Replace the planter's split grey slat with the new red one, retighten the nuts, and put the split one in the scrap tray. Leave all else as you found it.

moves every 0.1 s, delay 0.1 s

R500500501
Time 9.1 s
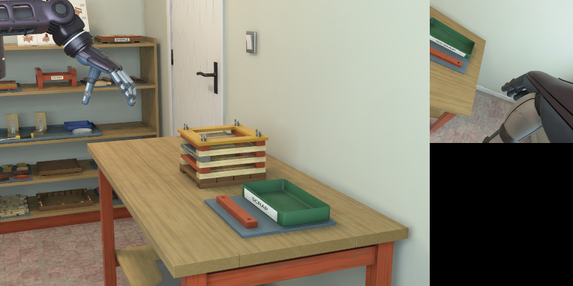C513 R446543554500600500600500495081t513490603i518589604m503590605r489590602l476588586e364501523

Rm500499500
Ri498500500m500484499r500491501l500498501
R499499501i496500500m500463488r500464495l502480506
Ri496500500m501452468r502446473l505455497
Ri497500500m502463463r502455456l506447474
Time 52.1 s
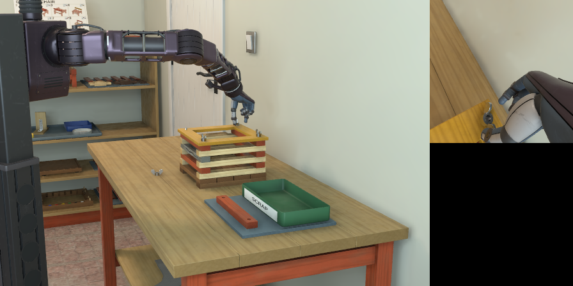C513 R527591743500600500569500572028t514510604i513565605m505537562r492533555l482533550e483522669

R508499504t496504500
R507499507
R504499509t498506500
R502499509t499506500
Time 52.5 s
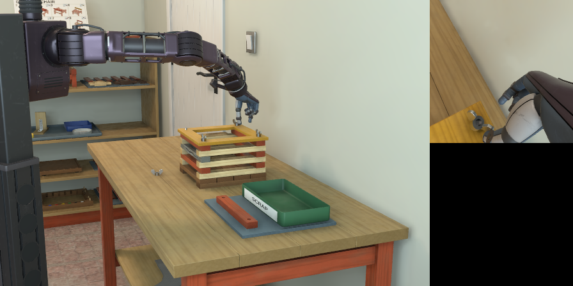C513 R530591744500600500569500572029t510510605i513565605m505537562r492533555l482533550e483524672

R500499509t500507500
R499499509t502507499
R498499507t503507499
R497499505t504507499
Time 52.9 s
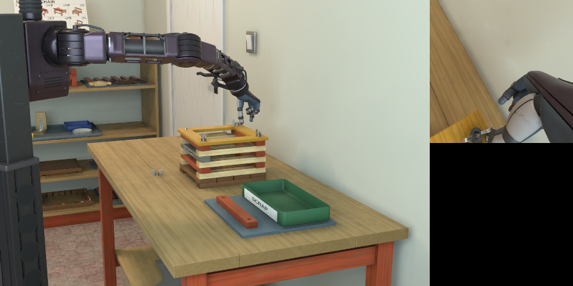C513 R531591747500600500569500572026t509512605i513565605m505537562r492533555l482533550e482525676

hold
Rt504504500
Rt505503500
hold
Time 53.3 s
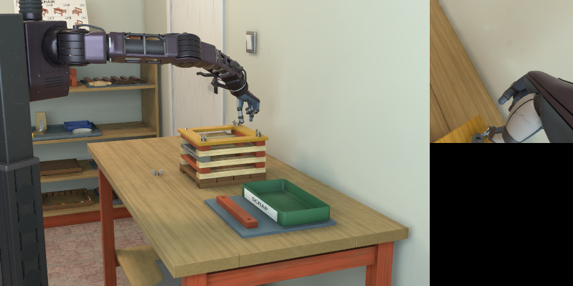C513 R531591749500600500569500572022t510516604i513565605m505537562r492533555l482533550e482525677

Rt505502500
Rt504501501
Rt504501501
Rt504500501
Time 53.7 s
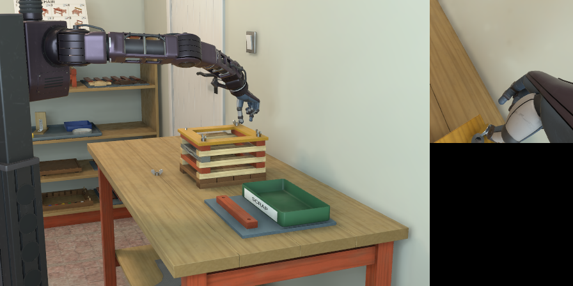C513 R531591749500600500569500572022t512516604i513565605m505537562r492533555l482533550e482525677

R498499501t504500500
R498499502
R497499504t504499500
R495499505
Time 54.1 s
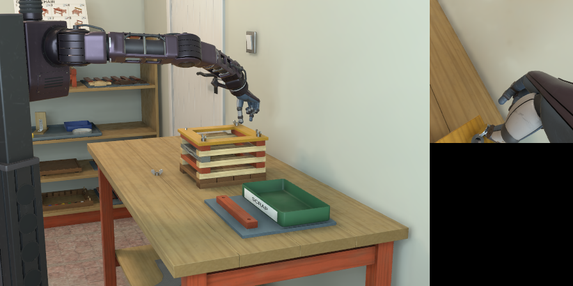C513 R531591749500600501569500572023t513515605i513565605m505537562r492533555l482533550e482525677

R493499506
R491499506t503500500
R489499505
R487499503
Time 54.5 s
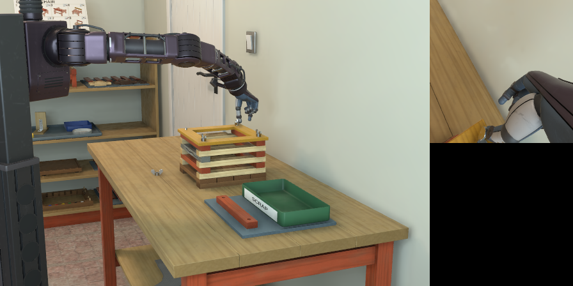C513 R530590750500600501569500572024t513514605i513565605m505537562r492533555l482533550e481525678

R487500501
R487500498t504498500
R488500495
R490500492t502496500
